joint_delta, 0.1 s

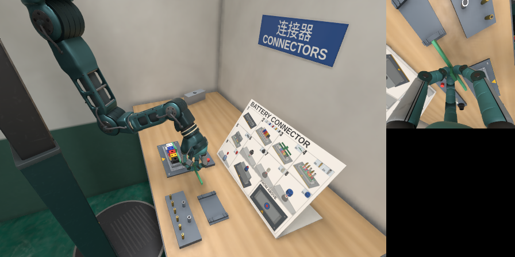R joints 58 9 106 -13 -78 -154, 285 -351 895, 7 2 -100, -11 99 1, 4, tips 0 -9 153, 12 7 155, -8 4 154. Torso joints 745. Base. Camera -83 -735 1432, 56 60 -56, 72 -69 -2

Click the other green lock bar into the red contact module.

R544593346509557463496t500502499i489494494m504498498 B500500500
